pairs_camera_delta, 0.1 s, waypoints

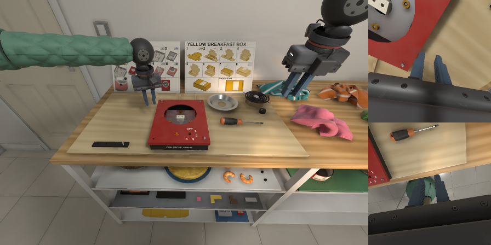R 309 -90 423, 0 65 76, 100 1 -2, 21. L -151 -93 654, 0 75 66, -95 21 -23, 21. Base. Camera 476, 0 -75 -66

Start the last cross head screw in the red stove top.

R: position x=+0 y=+0 z=+0 rotation rx=+0.0 ry=+0.1 rz=-0.1 | L: position x=-27 y=+31 z=-36 rotation rx=-0.5 ry=-28.2 rz=-24.5 grip=+5 | base forward=+0 left=+0 turn_left=+0.0
